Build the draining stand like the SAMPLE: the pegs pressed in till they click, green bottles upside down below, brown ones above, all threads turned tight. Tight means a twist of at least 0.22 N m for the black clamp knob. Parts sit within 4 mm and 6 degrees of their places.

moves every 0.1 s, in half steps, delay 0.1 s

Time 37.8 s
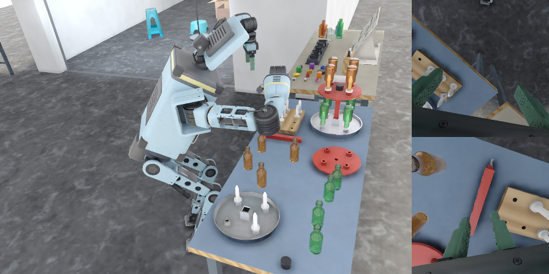C533 R566716619500600500489500599032e543676547 L540678690500600501490499599110e511643758

R531506600500480498500
R529508593500482500500
R527512585500482500500
R524516572500484498500e514500569
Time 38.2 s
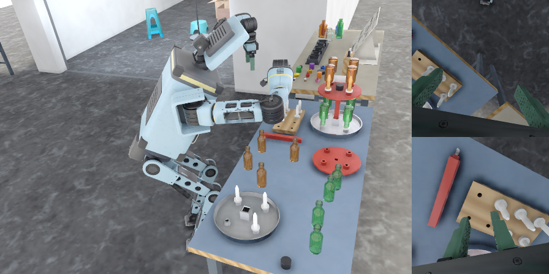C533 R571717638499600500476500597032e549677563 L540678690500600501490499599110e511643758

R518518560502486499500e509502556
R510510533e505502532
R504504509500498500500
hold
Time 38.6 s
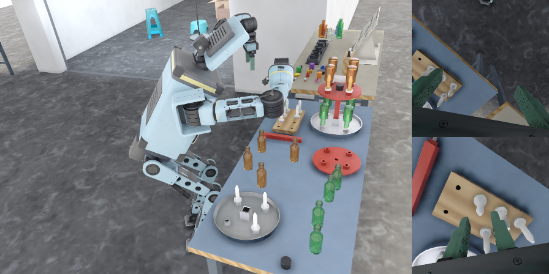C533 R575720648500600500469500595032e551677576 L540678690500600500490500599110e511644758

hold
R500528500
R500556500
R500568500
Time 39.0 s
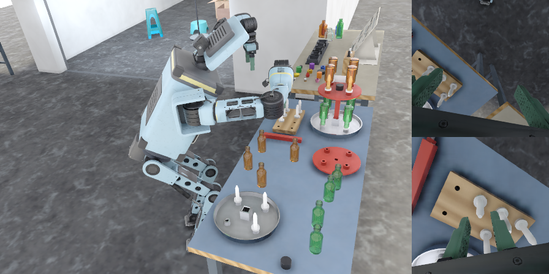C533 R575725648500600500468500595032e551678576 L540678690500600501490499599110e511643758

R500564500
R500558500
R500546500
R500526498
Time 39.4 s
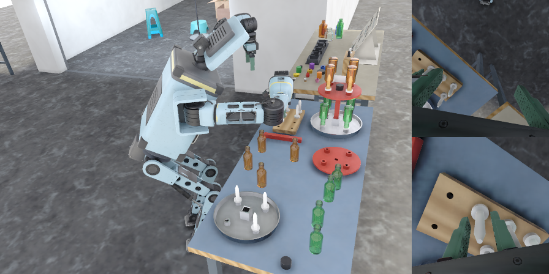C533 R575738648500600500468500595032e551686575 L540678690500600501490499599110e511644758

hold
hold
R500500500500500500468
hold
